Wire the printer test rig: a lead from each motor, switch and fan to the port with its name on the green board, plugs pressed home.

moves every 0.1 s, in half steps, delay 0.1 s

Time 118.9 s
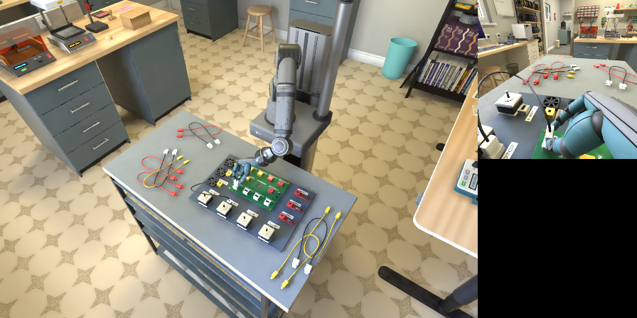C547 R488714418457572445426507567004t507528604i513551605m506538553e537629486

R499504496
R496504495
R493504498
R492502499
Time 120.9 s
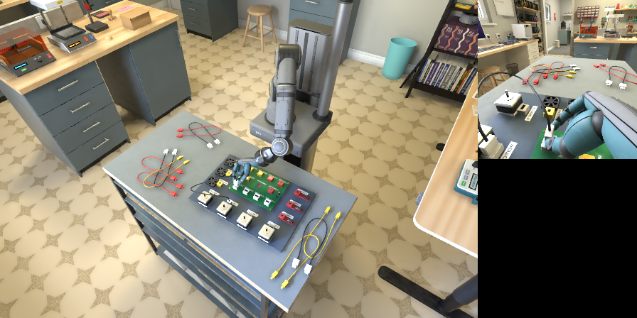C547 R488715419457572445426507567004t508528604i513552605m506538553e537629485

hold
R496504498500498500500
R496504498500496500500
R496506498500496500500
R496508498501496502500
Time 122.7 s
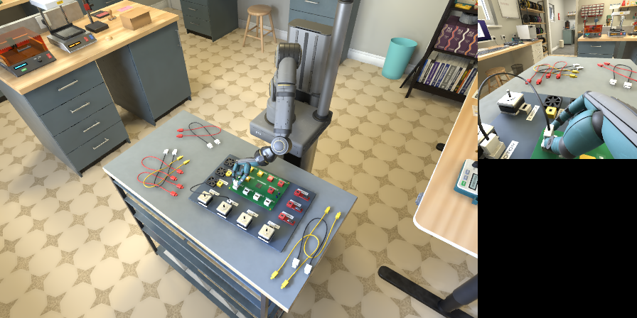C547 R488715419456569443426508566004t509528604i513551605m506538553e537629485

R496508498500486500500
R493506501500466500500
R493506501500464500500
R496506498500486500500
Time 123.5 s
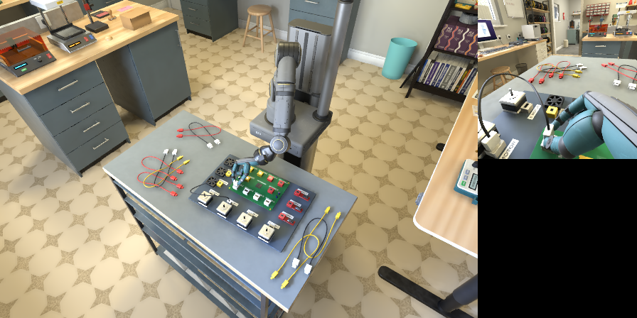C547 R488716419460570440422508562004t510528604i513552605m506538553e537628487

hold
hold
Rt503528488i504477490
Rt504529487i505476489
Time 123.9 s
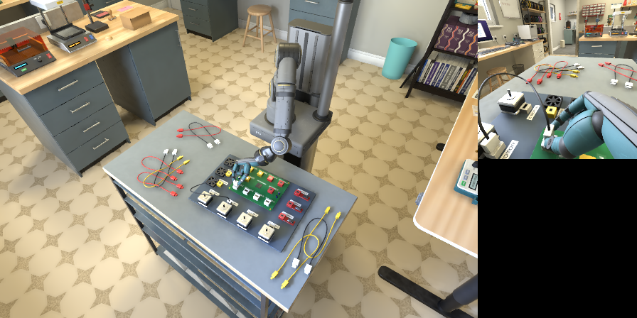C547 R488716419459569441423508563004t509528604i513552605m506538553e537628486

hold
R496508498t504529486
R497510497
R497512497
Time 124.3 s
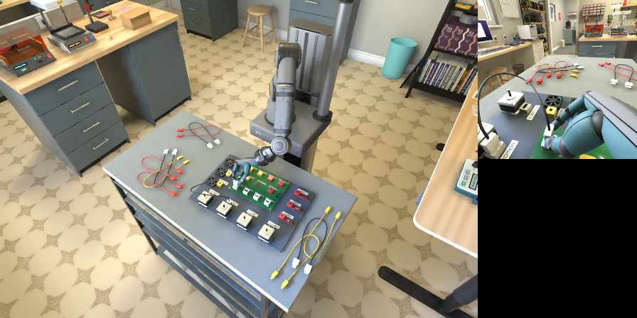C547 R488716419459569441423508563004t509528604i513552605m506538553e537628486

R497512497
R497500500
R497500497
hold
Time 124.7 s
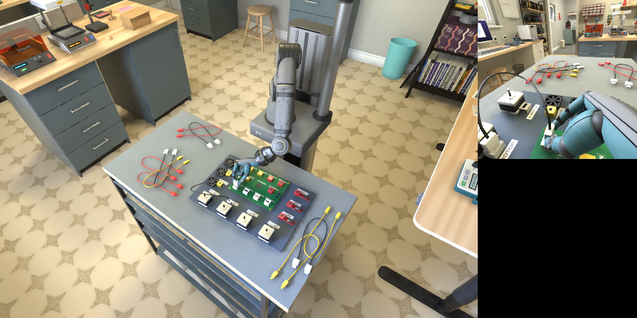C547 R488716419459569441423508563004t509528604i513552605m506538553e537628486

Rt504528487i505474488
hold
hold
R497502500503500500500
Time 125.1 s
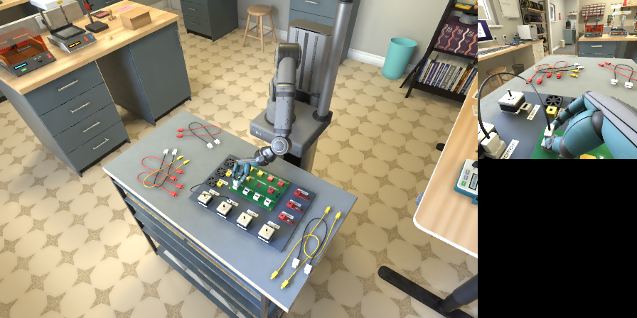C547 R488716419459570441423508563004t509529604i513552605m506538553e537628486

R497502500503502500500
R496502498504504499500
hold
R496502498503504497500
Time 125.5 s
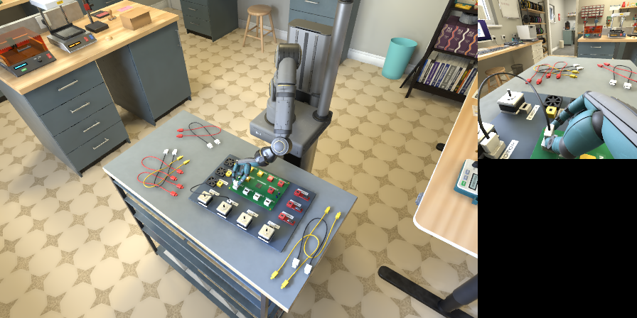C547 R488715419458571443424507564004t508528604i513552605m506538553e537629486

R497502500503504497500
hold
hold
R497504500
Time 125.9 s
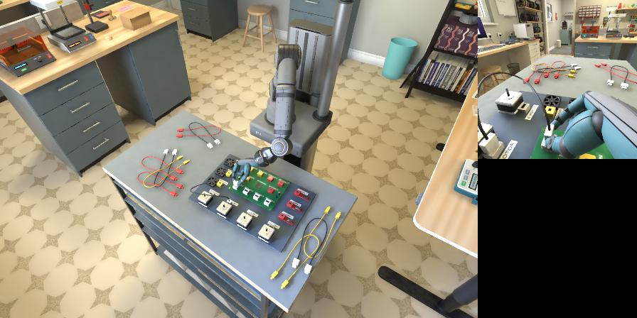C547 R488716419458572445425507566004t508529604i514552605m506538553e537629485

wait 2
Rt503525490i503478491m500500499
R497502500t503522491i503481492
Rt503520493i502483494
R494500499t502519493i500485494
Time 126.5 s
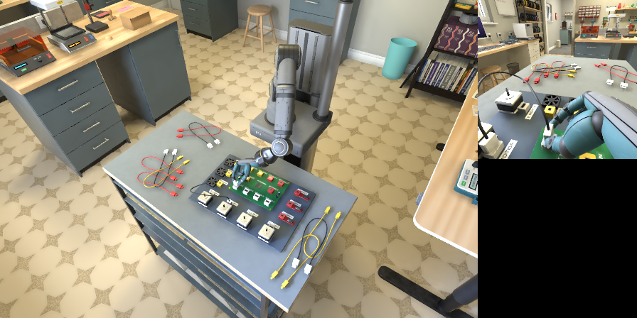C547 R488716418458572445425507566004t509528604i516552605m506538553e537629485

R496498501t502518494i500486495
R497496500t502517494
R497494500i501487495
R497492500t502514496i501489497
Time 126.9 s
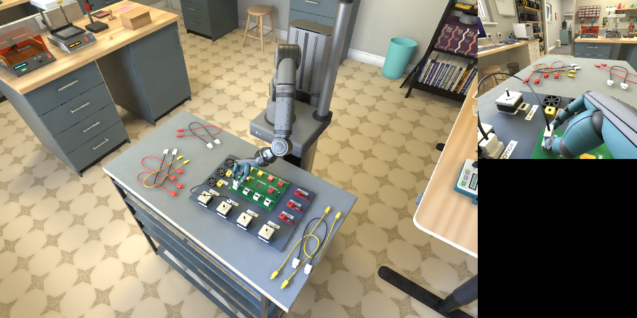C547 R488715418458572445425507566004t508528604i514552605m506538552e537629485

R497486500t503509497i501493498
R498482501t503508498i500494498m499500501
R498484501t503507498
R498488501
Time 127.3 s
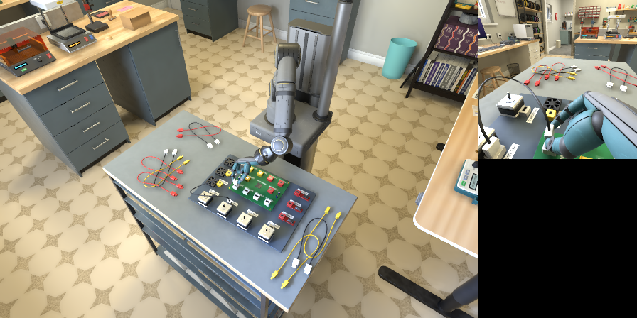C547 R488713418458572445425506566005t508528604i513554605m505538553e537628486

Rm500500501
hold
hold
R498502501498500501500
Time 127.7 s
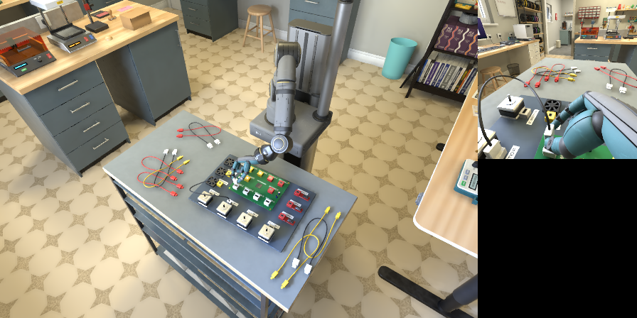C547 R488712418458572445425506566005t509528604i513554605m505537554e537628487

R498506501498502501500
R500510500498502501500
R500512500498502501500
R500512500
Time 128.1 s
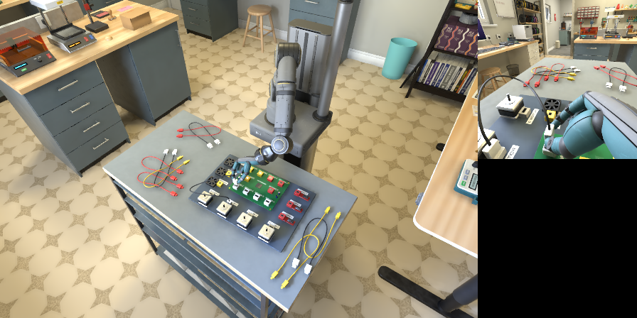C547 R488713418457571445426506567005t509528604i513554605m505537554e537628487

R498510501
R498506501
R498504501
hold
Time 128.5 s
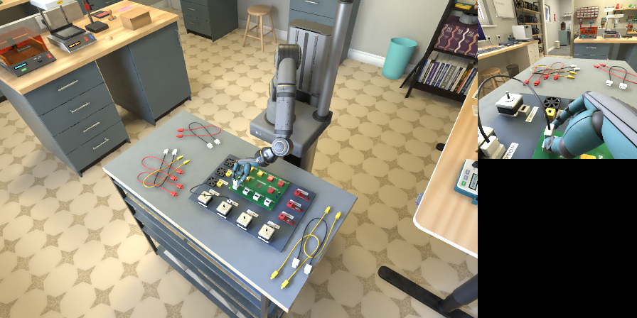C547 R488714418456571445426506567005t509528604i513554605m505537554e537629485

hold
Ri501492498m500500501
Rt501509498i502490498
Rt501510497i502489497m500500499
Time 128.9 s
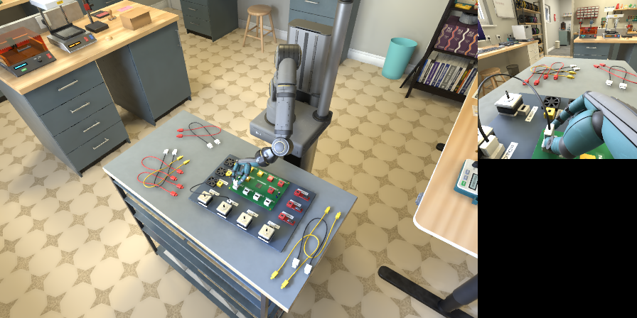C547 R488715419456571445426506567005t509528604i513554605m505537554e537629485

Rt501514496i502486496m500500499
R497502500501498502500t502521492i502480492
R496504498t503525490i503477490
R496504498503496503500i504476490
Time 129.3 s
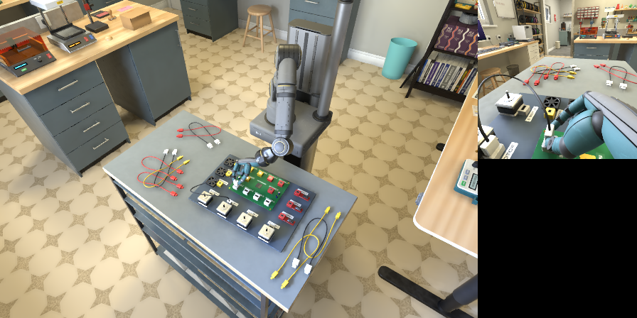C547 R488715418456571445425506566004t508529604i513553605m505537553e537629485

Rt505524490
R497504500i503477490
hold
hold
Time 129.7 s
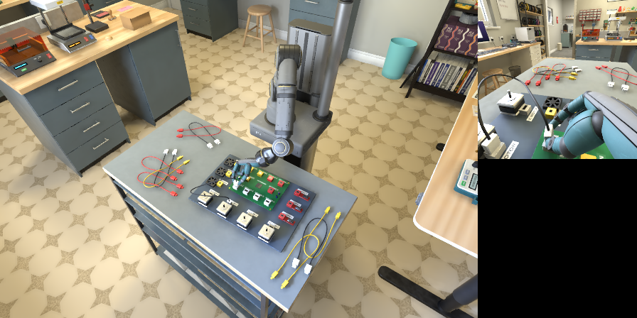C547 R488715418456571444424504565003t507529604i515552605m505537553e537629485

hold
hold
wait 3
R496504501499502498500
hold
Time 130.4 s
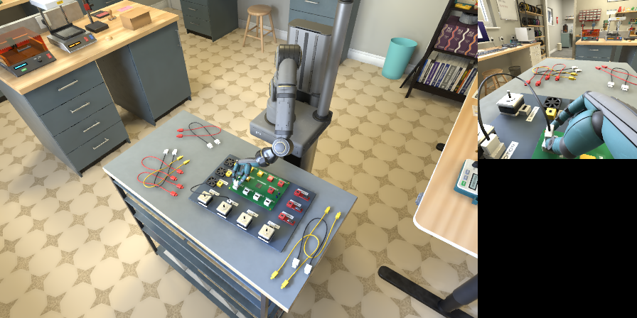C547 R488715418456571444424505565004t507528604i513552605m505537553e537629485

Rt507525489m500501499
R496504501500502497500
hold
hold
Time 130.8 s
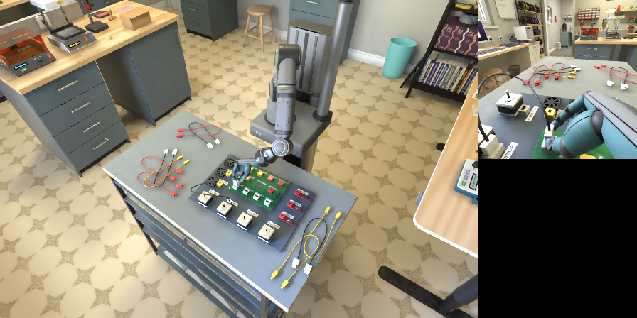C547 R488715419456571445425506566004t508528604i513552605m505538552e537629485

hold
hold
Rt505522491i503481492
R497502500t505520492i503483493
Rt504519493i503484494
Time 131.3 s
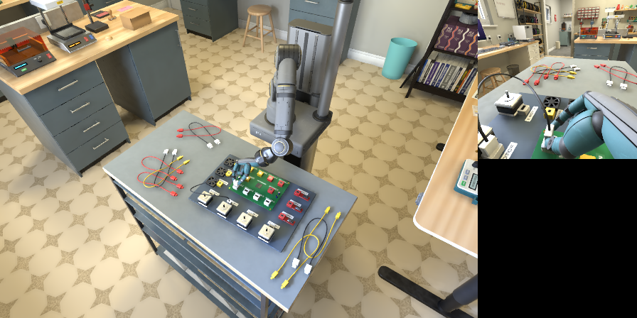C547 R488715419456571445425506566004t509528604i513552605m505538552e537629485

R497500500t504518494i503485495
R497498500t503517495i501486495
R497496500t503516495
R497494500i501486495
